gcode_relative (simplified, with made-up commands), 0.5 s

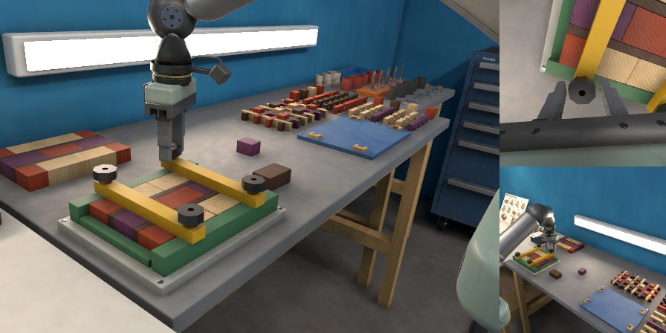R 619 195 83, 0 0 -100, -40 91 0, 44. Base. Camera 100 683 351, 54 -75 -38, -79 -60 7

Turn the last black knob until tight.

G91 G1 X0.1 Y0.2 Z0.3 A-0.1 B0.0 C-2.5 S22.5
